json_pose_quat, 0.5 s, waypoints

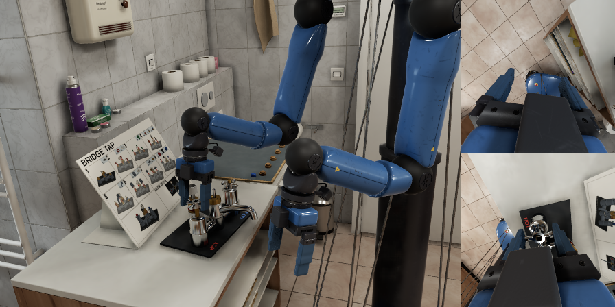R 545 -114 1039, 14 9 -99, 55 -83 0, 57. L 464 215 1033, 20 0 -98, 0 -100 0, 94. Base. Camera 875 862 1564, -39 -85 -36, -90 44 -7
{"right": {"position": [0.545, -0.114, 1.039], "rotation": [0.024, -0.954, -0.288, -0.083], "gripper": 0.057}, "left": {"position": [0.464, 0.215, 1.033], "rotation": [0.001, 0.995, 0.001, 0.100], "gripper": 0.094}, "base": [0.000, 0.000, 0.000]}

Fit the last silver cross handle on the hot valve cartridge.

{"right": {"position": [0.545, -0.114, 1.013], "gripper": 0.047}}
